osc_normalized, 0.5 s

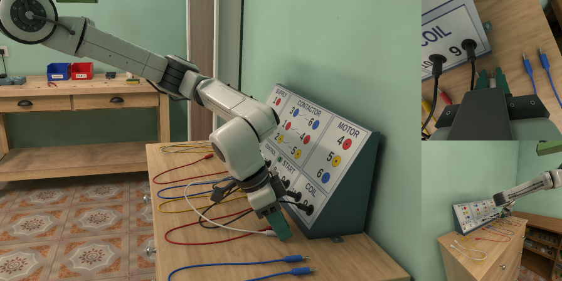R 833 -248 19, 49 -11 -87, -22 -98 0, 20. Base. Camera 544 -863 451, 20 92 -33, 98 -21 1

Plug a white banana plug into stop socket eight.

[-0.154, 0.047, 0.002, 0.000, 0.000, 0.000, 0.57, 0.000, 0.000, 0.000]
